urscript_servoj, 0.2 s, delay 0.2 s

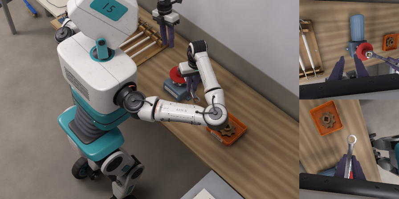R joints 110 61 -89 122 -73 101 0, 365 -251 183, 1 -1 -100, -89 46 -2, 19. L joints 113 20 -92 87 120 -83 71, 445 -6 230, -5 -27 -96, 8 -96 27, 34. Torso joints 358. Base. Camera -497 -899 1495, 41 44 -80, 75 -66 2
servoj([1.9167, 1.0577, -1.5458, 2.1208, -1.2679, 1.7554, -0.0036]) # right
rq_move(218) # right
servoj([1.9660, 0.3577, -1.6081, 1.5169, 2.0878, -1.4551, 1.2431]) # left
rq_move(187) # left
set_torso([0.358])
set_base([0.000, 0.000, 0.0000])

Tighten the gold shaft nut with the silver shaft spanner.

servoj([1.9608, 1.0115, -1.5369, 2.2685, -1.1721, 1.7138, 0.6346]) # right
rq_move(254) # right
servoj([1.9670, 0.3607, -1.6078, 1.5221, 2.0872, -1.4540, 1.2450]) # left
set_base([0.000, 0.000, -0.0004])
